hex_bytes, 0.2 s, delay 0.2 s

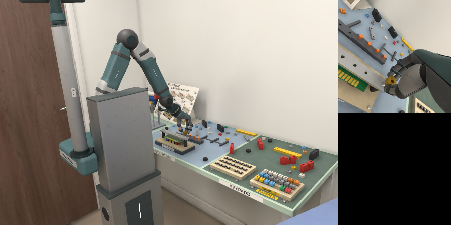R 59 536 1350, 5 100 -5, 81 -1 58, 18, tips 16 29 125, 24 61 126, 6 62 126. Base. Camera 1518, -2 30 96, 100 6 0

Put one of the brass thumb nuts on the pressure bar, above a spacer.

8088028688057F6809F8E800800800800800800800800800800800800
